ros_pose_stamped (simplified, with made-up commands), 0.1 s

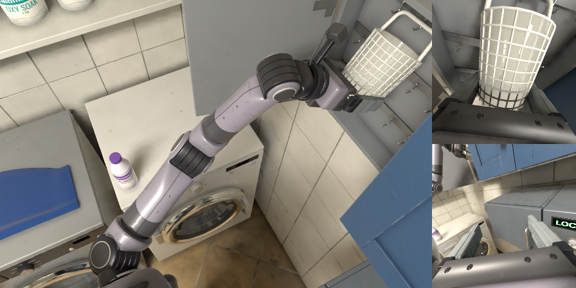R 289 -336 356, 71 70 -7, 70 -72 -5, 94. L 624 249 641, 88 -10 -45, -8 -99 7, 88. Camera 193 -30 1136, 21 49 -85, 90 -43 -2
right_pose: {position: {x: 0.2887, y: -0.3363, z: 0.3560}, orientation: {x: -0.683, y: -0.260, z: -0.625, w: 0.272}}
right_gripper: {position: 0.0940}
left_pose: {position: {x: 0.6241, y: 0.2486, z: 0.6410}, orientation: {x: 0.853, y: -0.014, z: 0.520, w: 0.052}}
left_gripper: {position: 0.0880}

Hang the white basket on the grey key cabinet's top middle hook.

right_pose: {position: {x: 0.2887, y: -0.3362, z: 0.3560}, orientation: {x: -0.683, y: -0.260, z: -0.625, w: 0.272}}
left_pose: {position: {x: 0.6243, y: 0.2496, z: 0.6359}, orientation: {x: 0.850, y: -0.014, z: 0.523, w: 0.053}}
left_gripper: {position: 0.0800}
